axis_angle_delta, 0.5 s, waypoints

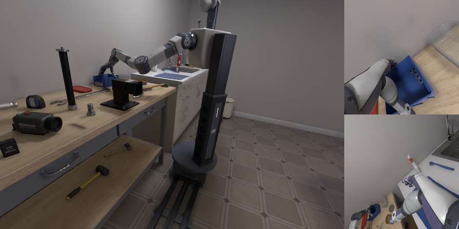R 508 -93 1326, -1 94 -34, 98 -6 -21, 96, tips 15 -12 123, 21 106 124, 4 106 125, -13 107 122, -28 104 102. L 506 662 946, -5 7 -100, -80 -60 0, 96, tips 15 28 114, 21 -116 118, 4 -110 124, -13 -110 120, -28 -103 103. Base. Camera -944 962 1229, 76 -52 -39, -54 -84 8

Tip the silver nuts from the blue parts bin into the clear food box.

left position: 0.0 0.0 -0.1; rotation: -0.73 0.66 0.16 0.1; thumb: 0.1 -3.6 1.1; index: 0.0 2.3 0.8; middle: 0.0 1.3 0.1; ring: 0.0 0.8 0.2; little: 0.0 -0.1 -0.1
base: 0.0 0.0 0.0
